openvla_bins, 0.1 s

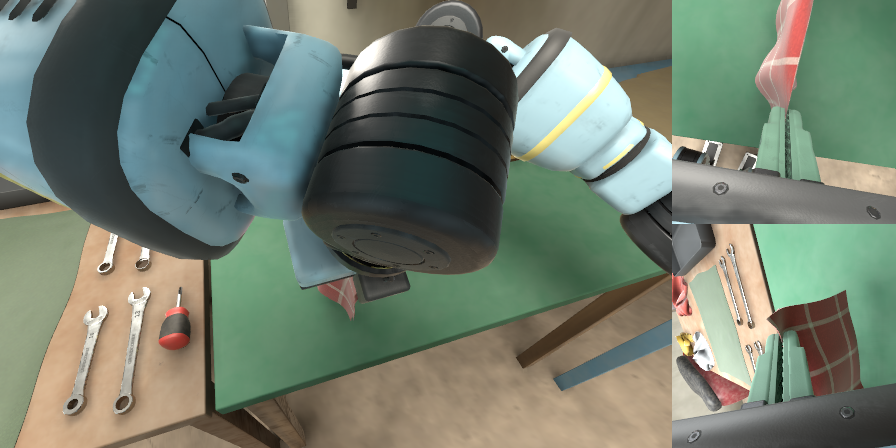R -31 -104 443, -72 44 53, 68 32 66, 2. L 17 38 319, -6 29 95, 96 -23 13, 2. Base. Head -5 49. Camera 1194, 0 -65 -76

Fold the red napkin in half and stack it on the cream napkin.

128 128 128 128 128 128 10 128 128 128 128 128 128 0 128 128 128 128 128
